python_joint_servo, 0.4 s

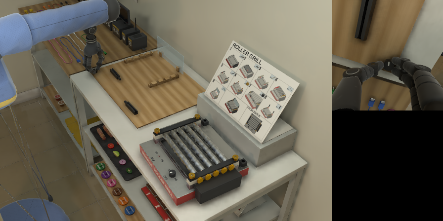R joints 85 -6 -115 75 -65 1 -17, 724 235 913, 0 1 -100, -99 -17 0, 20, tips 0 -22 177, 15 20 178, -15 21 178. Torso joints 908. Base. Camera -150 -1535 2160, 48 61 -63, 78 -62 0
arm.servo_j([1.489, -0.101, -2.007, 1.312, -1.131, 0.024, -0.300])
arm.gripper.move(0.020)
arm.move_thumb(0.000, -0.022, 0.177)
arm.move_index(0.015, 0.020, 0.178)
arm.move_middle(-0.015, 0.021, 0.178)
torso.move(0.908)
base.move(0.000, 0.000, 0.000)

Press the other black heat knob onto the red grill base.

arm.servo_j([1.532, -0.068, -1.989, 1.382, -1.148, 0.035, -0.238])
arm.gripper.move(0.002)
arm.move_thumb(0.000, -0.001, 0.167)
arm.move_index(0.015, 0.004, 0.172)
arm.move_middle(-0.015, 0.003, 0.171)
torso.move(0.906)
